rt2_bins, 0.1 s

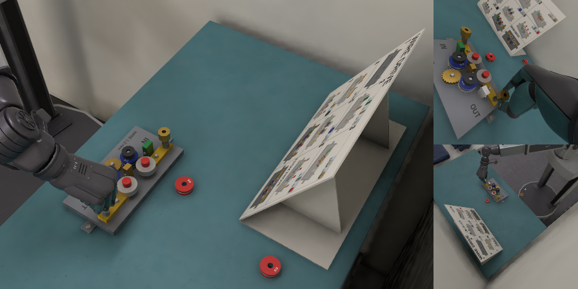R 723 -152 73, -2 0 -100, 79 61 -1, 3, tips 14 30 121, 16 64 123, 7 32 72, -8 29 66, -17 31 57. Base. Camera 1230 -417 890, -41 48 -77, 75 66 1

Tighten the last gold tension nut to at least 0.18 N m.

0 128 128 128 127 129 86 255 128 128 128 128 128 128 128 128 128 128 128 128 128 128 128 128 128 128
